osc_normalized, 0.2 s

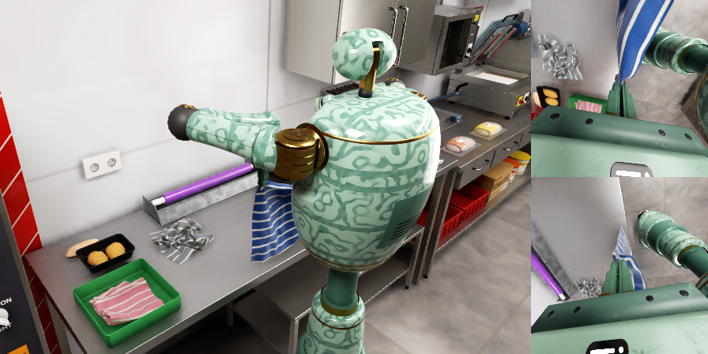R 318 -195 383, 8 0 -100, -100 -1 -8, 2. L 316 75 385, 7 0 -100, -100 -2 -7, 2. Base. Camera -638 923 1105, 65 -59 -48, -66 -75 3

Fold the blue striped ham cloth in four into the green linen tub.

[-0.021, -0.008, -0.004, 0.002, 0.032, 0.012, 1.00, -0.019, -0.002, -0.003, -0.005, 0.021, 0.002, 1.00, 0.000, 0.000, 0.000]
